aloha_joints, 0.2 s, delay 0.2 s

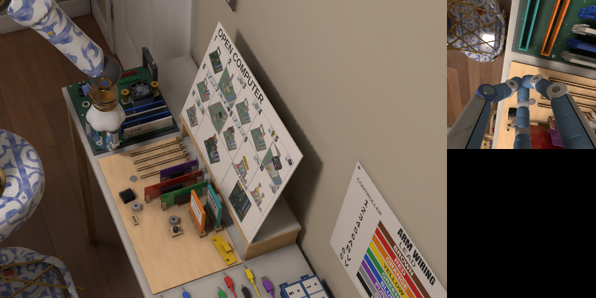R joints -39 25 -36 129 25 36 1, 396 41 71, -5 -1 -100, 95 -30 -4, 0, tips 0 -7 148, 9 3 148, -3 5 147. Torso joints 522. Base. Camera 121 -1083 1516, 29 55 -78, 91 -40 6
[-0.675, 0.443, -0.631, 2.245, 0.442, 0.626, 0.020, 0.00, 0.000, -0.007, 0.148, 0.009, 0.003, 0.148, -0.003, 0.005, 0.147, 0.522, 0.000, 0.000, 0.000]

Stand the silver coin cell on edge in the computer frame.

[-0.608, 0.412, -0.615, 2.253, 0.421, 0.598, -0.110, 0.00, 0.000, -0.001, 0.145, 0.002, 0.001, 0.145, 0.000, 0.000, 0.144, 0.522, 0.000, 0.000, 0.000]
